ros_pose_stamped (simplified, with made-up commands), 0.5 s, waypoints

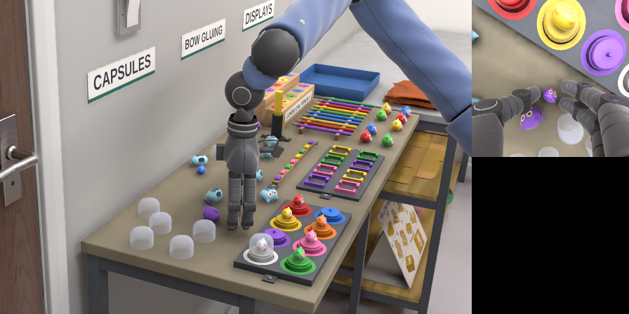R 576 -592 811, 1 0 -100, 65 76 0, 30, tips 0 -27 176, 15 25 178, -15 25 178. Base. Camera 1520 265 1452, -68 -63 -37, -69 72 5
pose: {position: {x: 0.5764, y: -0.5923, z: 0.8109}, orientation: {x: 0.348, y: 0.938, z: 0.000, w: 0.003}}
gripper: {position: 0.0298}
thumb: {thumb_x: 0.0000, thumb_y: -0.0269, thumb_z: 0.1765}
index: {index_x: 0.0152, index_y: 0.0253, index_z: 0.1779}
middle: {middle_x: -0.0152, middle_y: 0.0254, middle_z: 0.1783}
base: {forward: 0.0000, left: 0.0000, turn_left: 0.000}

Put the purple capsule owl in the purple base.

pose: {position: {x: 0.5762, y: -0.5922, z: 0.8041}, orientation: {x: 0.347, y: 0.938, z: 0.001, w: 0.004}}
gripper: {position: 0.0167}
thumb: {thumb_x: 0.0000, thumb_y: -0.0192, thumb_z: 0.1765}
index: {index_x: 0.0152, index_y: 0.0180, index_z: 0.1779}
middle: {middle_x: -0.0152, middle_y: 0.0165, middle_z: 0.1783}
